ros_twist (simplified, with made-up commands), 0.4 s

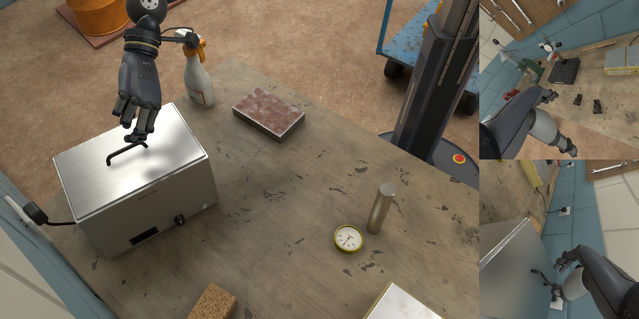R 366 -843 248, 31 -57 -76, 91 40 8, 26, tips 15 26 124, 24 67 126, 6 67 125, -10 40 66, -21 39 60. L 542 -31 338, 0 0 -100, -100 0 0, 96, tips 15 12 123, 21 -106 124, 4 -106 125, -13 -107 122, -28 -104 102. Camera 872 -608 827, -58 -5 -81, 4 99 -9

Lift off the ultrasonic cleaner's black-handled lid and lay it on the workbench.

right_twist: {linear: {x: 0.020, y: -0.051, z: -0.091}, angular: {x: 0.01, y: 0.00, z: -0.02}}
right_gripper: {position: 0.016}
right_thumb: {thumb_x: 0.000, thumb_y: 0.014, thumb_z: 0.000}
right_index: {index_x: 0.000, index_y: -0.014, index_z: 0.000}
right_middle: {middle_x: 0.000, middle_y: -0.013, middle_z: 0.000}
right_ring: {ring_x: 0.000, ring_y: 0.000, ring_z: 0.000}
right_little: {little_x: 0.000, little_y: 0.000, little_z: 0.000}
left_twist: {linear: {x: 0.000, y: 0.000, z: 0.000}, angular: {x: 0.00, y: 0.00, z: 0.00}}
left_gripper: {position: 0.096}
left_thumb: {thumb_x: 0.000, thumb_y: 0.000, thumb_z: 0.000}
left_index: {index_x: 0.000, index_y: 0.000, index_z: 0.000}
left_middle: {middle_x: 0.000, middle_y: 0.000, middle_z: 0.000}
left_ring: {ring_x: 0.000, ring_y: 0.000, ring_z: 0.000}
left_little: {little_x: 0.000, little_y: 0.000, little_z: 0.000}
